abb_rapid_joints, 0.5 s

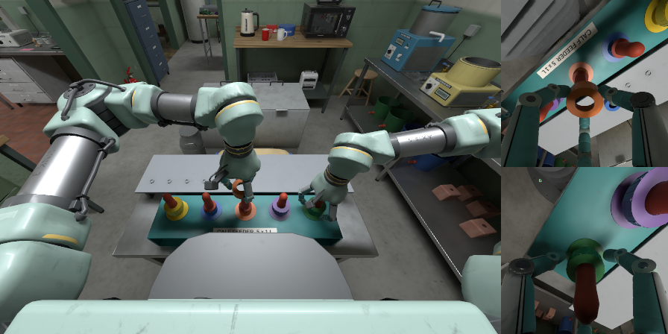R joints 104 48 -119 135 -121 84 -128, 351 -215 129, 0 0 -100, 99 17 0, 65, tips 0 -40 147, 35 20 147, -35 20 147. L joints 93 18 -84 122 -123 116 148, 359 23 223, 0 0 -100, 13 99 0, 49, tips 0 32 146, 27 -16 145, -29 -16 145. Torso joints 370. Base. Head 0 50. Camera 103 -2 620, 64 0 -77, 0 -100 0
T_ROB_R: MoveAbsJ [103.9,48.4,-118.8,135.3,-120.9,83.8,-128.2], vmax, fine, tool0;
T_ROB_R: g_MoveTo 64.8;
T_ROB_R: Set_thumb [0.0,-40.3,146.6];
T_ROB_R: Set_index [35.1,20.2,146.8];
T_ROB_R: Set_middle [-35.0,20.2,146.6];
T_ROB_L: MoveAbsJ [93.0,17.8,-83.7,122.4,-122.7,116.2,148.5], vmax, fine, tool0;
T_ROB_L: g_MoveTo 48.5;
T_ROB_L: Set_thumb [0.0,32.1,145.6];
T_ROB_L: Set_index [27.4,-16.0,145.5];
T_ROB_L: Set_middle [-28.5,-16.5,145.4];
Set_torso [369.8];
Set_base [0.0,0.0,0.0];
Set_head [0.1,50.0];

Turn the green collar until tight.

T_ROB_R: MoveAbsJ [103.9,48.2,-118.6,135.3,-120.8,83.9,-127.9], vmax, fine, tool0;
T_ROB_R: Set_thumb [0.0,-40.1,146.8];
T_ROB_R: Set_index [35.2,20.2,146.8];
T_ROB_R: Set_middle [-35.1,20.3,146.6];
T_ROB_L: MoveAbsJ [92.5,16.3,-82.9,122.5,-123.2,117.3,153.8], vmax, fine, tool0;
T_ROB_L: g_MoveTo 34.1;
T_ROB_L: Set_thumb [0.0,16.3,140.3];
T_ROB_L: Set_index [7.9,-4.7,137.2];
T_ROB_L: Set_middle [-9.4,-5.2,138.0];
Set_base [0.1,0.2,0.0];
